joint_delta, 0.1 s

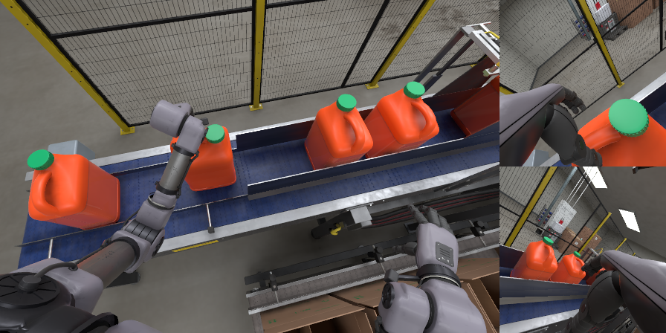R joints -10 13 136 4 -63 11, 460 -302 922, 43 0 -90, 90 0 43, 96, tips 15 -12 123, 26 105 124, 5 106 125, -16 106 122, -40 102 103. L joints 13 13 107 -9 -90 35, 512 396 865, 0 0 -100, -80 -60 0, 77, tips 15 1 124, 24 -89 125, 5 -94 125, -15 -90 122, -36 -85 109. Torso joints 797. Base. Head 26 66. Camera 214 26 1497, 37 18 -91, 43 -90 0

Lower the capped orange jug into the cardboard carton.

Rt500500500i500500500m500500500r500500500l500500500 L489496487495523506491t500495500i500504500m500505500r500504500l500500500 B500500500
